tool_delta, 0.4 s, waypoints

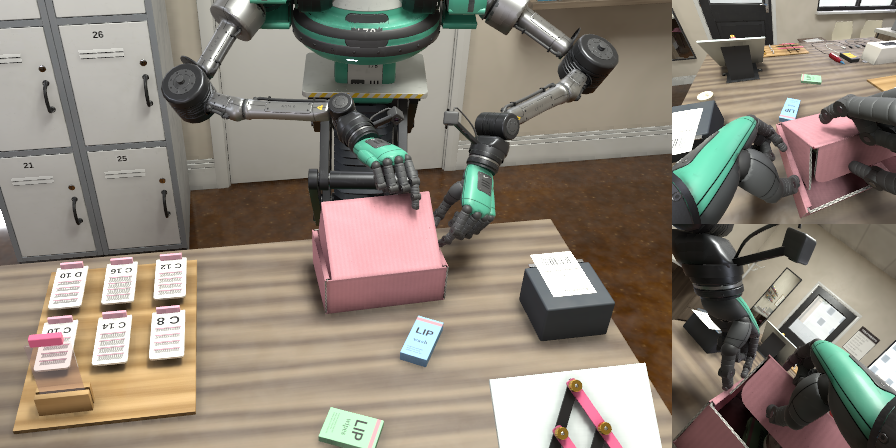R 123 791 1122, 25 79 -56, 44 -61 -66, 35, tips 15 12 124, 15 81 125, 6 44 75, -10 40 66, -22 39 60. L 189 845 1111, -57 82 -7, -17 -3 98, 24, tips 15 -19 124, 15 -72 125, 6 -44 74, -10 -40 66, -22 -39 60. Base. Camera 937, 0 60 80, 100 0 0

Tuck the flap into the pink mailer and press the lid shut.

R501482520519506503497t500503500i500500500m500500500r500500500l500500500 L495501510497499499504t499500500i497491501m500500499r500500500l500500500 B500500500
